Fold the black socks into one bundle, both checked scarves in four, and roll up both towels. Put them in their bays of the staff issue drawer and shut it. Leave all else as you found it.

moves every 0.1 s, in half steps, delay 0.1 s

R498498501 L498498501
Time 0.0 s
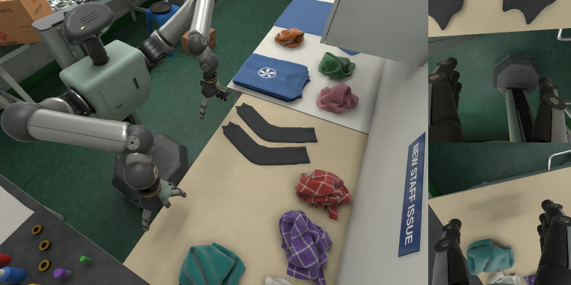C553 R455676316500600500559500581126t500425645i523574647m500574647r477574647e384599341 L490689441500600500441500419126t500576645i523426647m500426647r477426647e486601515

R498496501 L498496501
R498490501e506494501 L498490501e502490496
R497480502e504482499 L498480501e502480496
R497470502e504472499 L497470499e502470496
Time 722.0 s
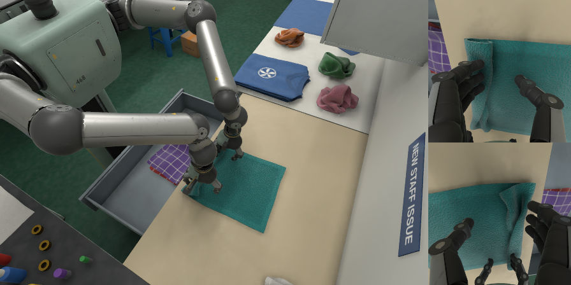C553 R485686342493599507412490547087t500447645i523552647m500552647r477552647e423582321 L506693376487599504587513453049t500534645i523467647m500467647r477467647e485586435

R480496501496500493500
R479496502496500493500e483486482
R476498502496500493500e483488482
R472498503496500493500
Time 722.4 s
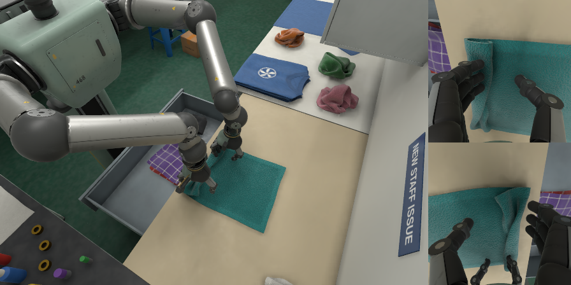C553 R481686342498600504412496547088t500446645i523552647m500552647r477553647e419580316 L506693376487599504587513453049t500534645i523467647m500467647r477467647e485586435

R471496504496500493500
R473496501496502493500
R482498500
R492500502
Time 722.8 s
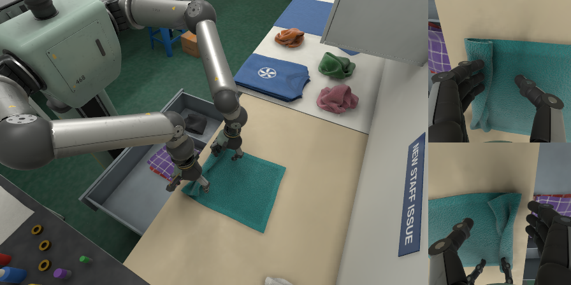C553 R475685342503600501412502548088t500446645i523552647m500552647r477553647e415578311 L506693376487599504587513453049t500534645i523467647m500467647r477467647e485586435

hold
hold
R494506497i500499500r500499500
R492512493t500501500m500499500
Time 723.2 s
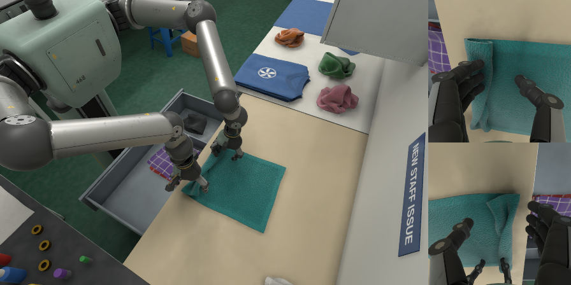C553 R475686342503600502412502548088t500446645i523552647m500552647r477553647e414578310 L506693376487599504587513453049t500534645i523467647m500467647r477467647e485586435

R493516495t500503500i500500499
R495514498499500498500t500506500i500499500m500498500r500498500
R496516502t500501500i500498500
R496516502t500502500
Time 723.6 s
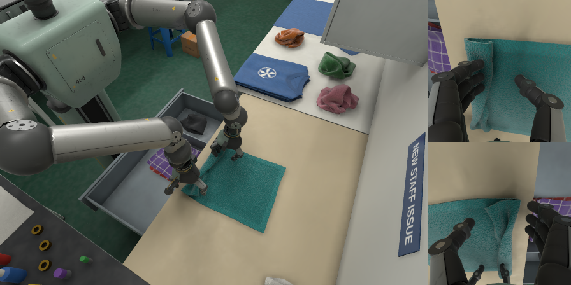C553 R474689341504600501412502548084t500450645i523552647m500551647r477551647e414580309 L506693376487599504587513453049t500534645i523467647m500467647r477467647e485586435

R495516503t500498500i500499500
R496514502t500499500
R497514504499500498500t500506500i500497500m500496500r500496500
R497516504t500502500m500497500r500497500
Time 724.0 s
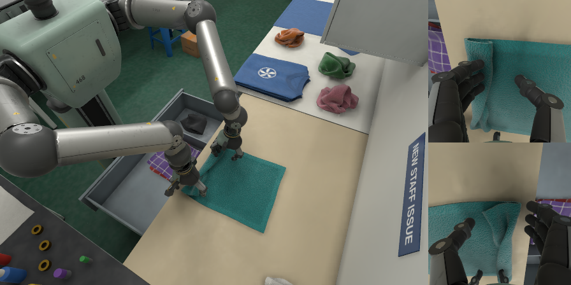C553 R473693342504600501412503548083t500449645i523550647m500550647r477550647e414582309 L506693376487599504587513453049t500534645i523467647m500467647r477467647e485586435

R495516503t500503500i500498500m500499500r500499500
R496514500t500507499i500496500m500496500r500496500
R498508501t500497500i500501500m500500499r500500499
R498502501t500502500i500498500m500497500r500497500
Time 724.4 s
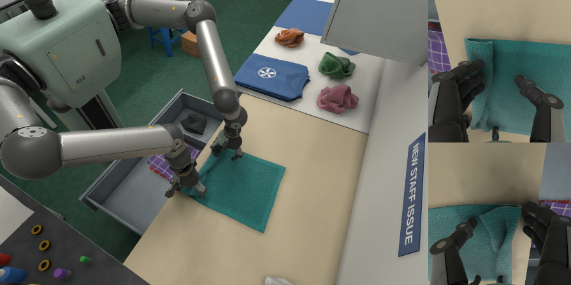C553 R473697342504600501412503548075t500454645i523547647m500547647r477547647e415585309 L506693376487599504587513453049t500534645i523467647m500467647r477467647e485586435

Rt500497500i500501500m500501500r500501500
hold
Rt500500499i500499500m500499500r500499500
Rt500501500m500498500r500498500
R496498502499500498500
Rt500502500
R496498502i500499500m500499500r500499500
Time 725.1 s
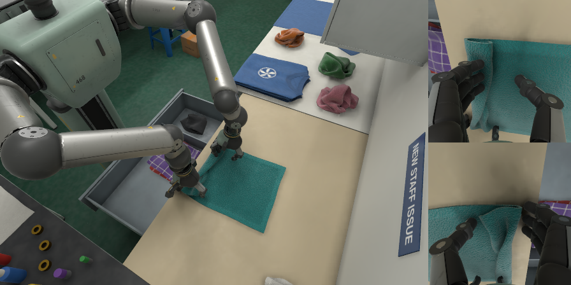C553 R473697342504600501412504548075t500453645i523546647m500545647r477545647e415585309 L506693376487599504587513453049t500534645i523467647m500467647r477467647e485586435

Ri500499500m500499500r500499500
R496498502i500499500m500498500r500498500
Rt500502500i500498500
R497498504
Rm500499500r500498500
R496500502i500499500m500499500
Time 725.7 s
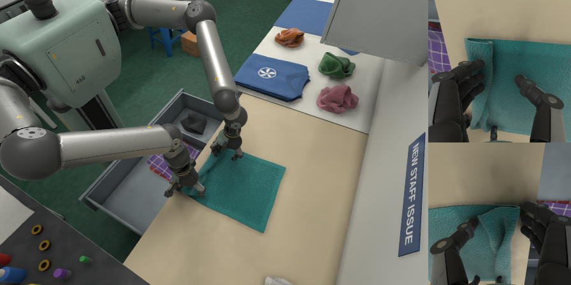C553 R472697342505600501412504548070t500455645i523544647m500543647r477543647e414585309 L506693376487599504587513453049t500534645i523467647m500467647r477467647e485586435

R496500502499500498500t500504500i500496500m500495500r500495500
R496498502t500505500i500495500r500495500
R496498502i500495500m500495500r500495500
R496500502t500505500i500495500m500495500r500495500
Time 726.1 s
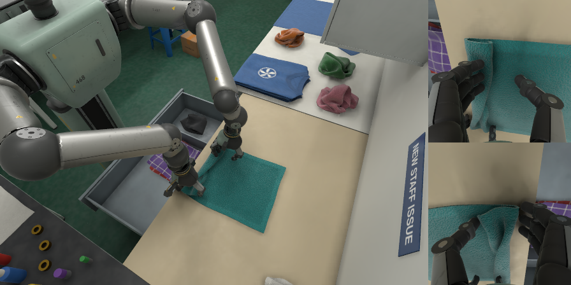C553 R472697342505600500412505548063t500458645i523541647m500539647r477539647e414585309 L506693376487599504587513453049t500534645i523467647m500467647r477467647e485586435

Rt500505500i500495500m500495500r500495500
Rt500505500i500495500m500495500r500495500
R498498501t500505500i500495500m500495500r500495500
R498498501501500502500t500505500i500495500m500495500r500495500
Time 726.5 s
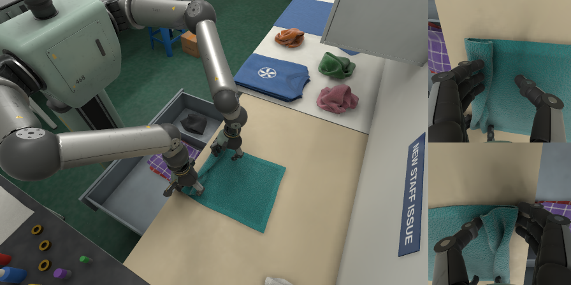C553 R472697343505600500412505548053t500463645i523536647m500534647r477534647e414585308 L506693376487599504587513453049t500534645i523467647m500467647r477467647e485586435

Rt500505500i500495500m500495500r500495500
Rt500505500i500495500m500495500r500495500
R497496504501500502500t500505500i500495500
Rt500505500i500495500m500496500r500496500
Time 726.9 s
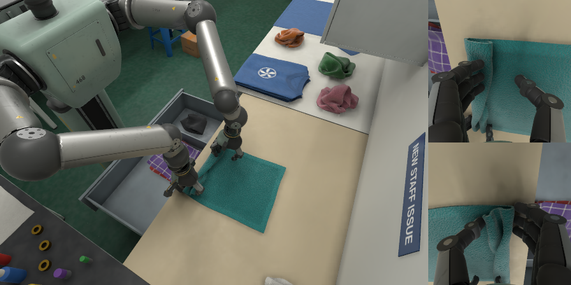C553 R472697343504600501412503548043t500468645i523531647m500529647r477528647e414585309 L506693376487599504587513453049t500534645i523467647m500467647r477467647e485586435

Rt500505500i500495500
R497498499501498502500t500503500i500499500
Rt500503500i500499500m500498500r500498500
R498498501501500502500i500499500m500498500r500498500
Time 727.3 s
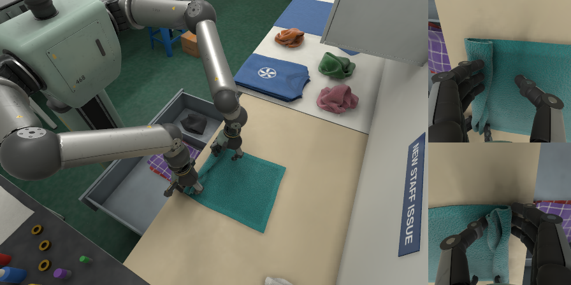C553 R471696343503600502412502547035t500473645i523527647m500526647r477525647e414585309 L506693376487599504587513453049t500534645i523467647m500467647r477467647e485586435

hold
R498498501502500504500t500502500i500498500m500498500r500498500
R498498501
Ri500498500m500498500r500498500
